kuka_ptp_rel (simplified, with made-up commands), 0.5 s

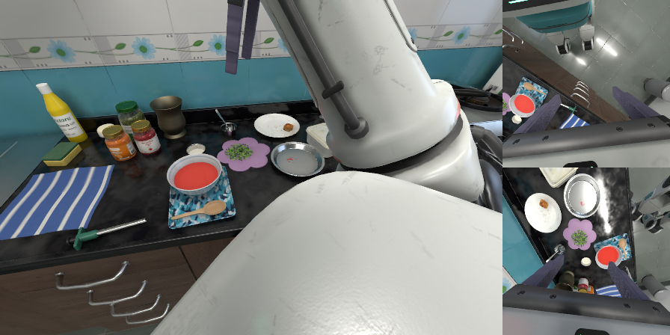R joints 139 -5 106 75 51 94 96, 439 -479 319, 15 6 -99, -34 94 0, 109. L joints 136 25 -97 93 -48 100 -111, 372 84 321, 0 -1 -100, 0 100 -1, 128. Torso joints 331. Camera 118 -68 456, 42 -60 -68, -82 -57 0

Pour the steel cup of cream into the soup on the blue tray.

R: PTP_REL {A1 -4.48, A2 6.98, A3 9.36, A4 -5.78, A5 6.91, A6 -4.67, A7 -13.14}
R: GRIP(100.0)
L: PTP_REL {A1 0.09, A2 0.74, A3 -0.02, A4 0.48, A5 -0.03, A6 0.17, A7 -0.19}
